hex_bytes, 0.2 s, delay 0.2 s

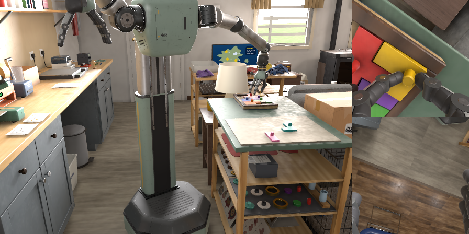R -298 70 975, 0 100 0, 86 0 50, 126, tips 0 -75 145, 23 74 147, 0 74 147, -23 74 147. L 592 525 2031, -2 100 -5, 84 4 53, 13, tips 0 14 145, 23 -78 145, 0 -16 147, -23 -78 145. Base. Camera 1365, -1 33 94, 100 2 0

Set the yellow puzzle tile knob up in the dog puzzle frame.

7FE8057FF800800800000800800800800800800800800800800800800801806821800800800FFF800800800800800800800800800800800800800800800
